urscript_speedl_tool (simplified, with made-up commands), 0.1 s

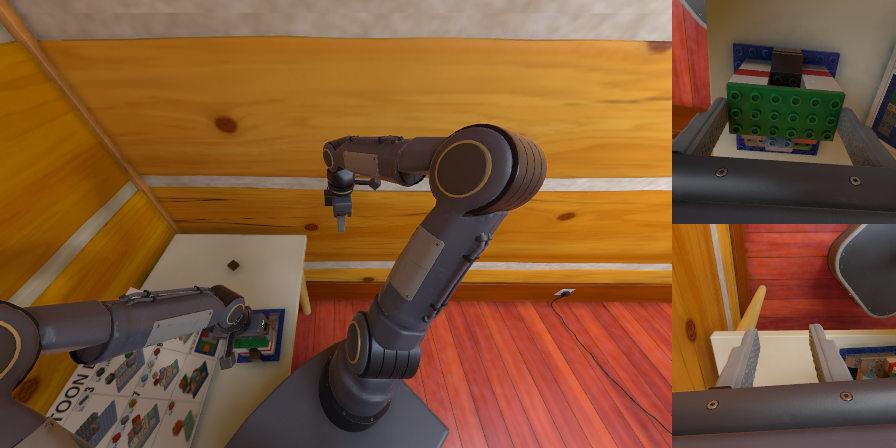R 13 489 464, 0 100 0, 7 0 -100, 43. L -237 681 195, 0 100 1, -100 0 -4, 95. Base. Camera 1523, 0 73 68, 100 0 0

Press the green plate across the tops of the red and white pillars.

right: speedl(in_tool([0.000, 0.000, 0.000, 0.00, 0.00, 0.00]), a=5)
right: rq_move(155)
left: speedl(in_tool([0.003, 0.000, -0.005, -0.03, 0.02, -0.01]), a=5)
left: rq_move(6)
set_base([0.000, 0.000, 0.00])
